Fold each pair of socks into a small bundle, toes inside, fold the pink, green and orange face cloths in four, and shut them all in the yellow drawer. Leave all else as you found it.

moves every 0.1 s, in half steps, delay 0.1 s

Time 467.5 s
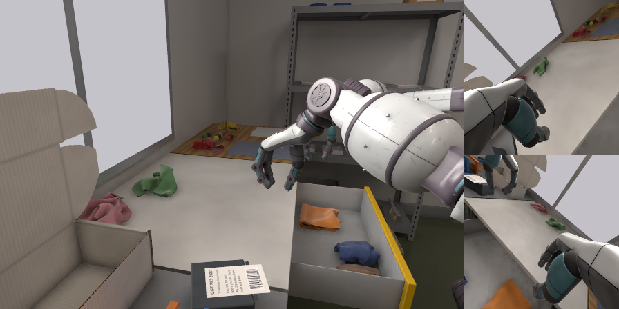C519 R577586505499600501400499494040t521528653i530588655m506589654e683551587 L530578425500600500586501449029t521467653i530417654m506417654e604552313

B555500500
B563500500
B566500500
B563500500
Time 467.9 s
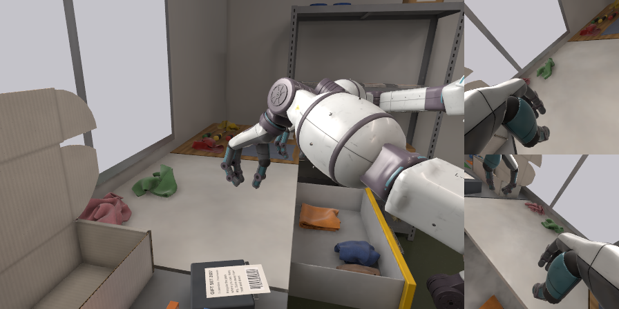C519 R553587511500600500400500494040t521528653i530588655m506589654e660551593 L506579430500600500586500449029t521467653i530417654m506417654e581552318

B556500500
B545500500
B532500500
B517500500
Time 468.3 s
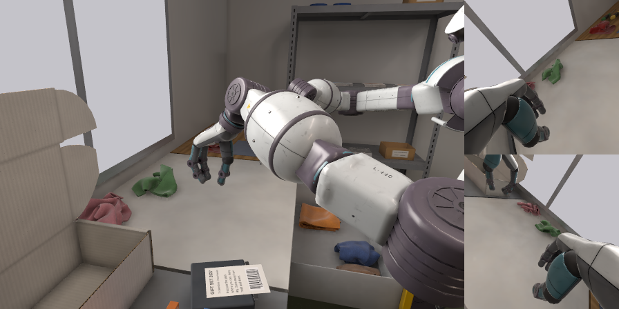C519 R533587516500600500400500494040t521528653i530588655m506589654e641551597 L485580435501600500586499449029t521467653i530417654m506417654e563552323

hold
hold
hold
hold
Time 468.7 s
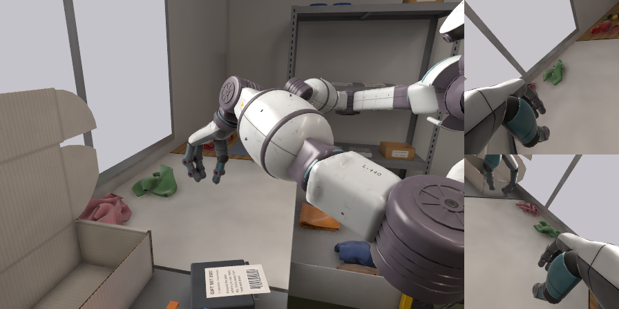C519 R534586516499600500400499494040t521528653i530588655m506589654e640551597 L487579435500600500586500449029t521467653i530417654m506417654e562552323

hold
R496502501
hold
hold
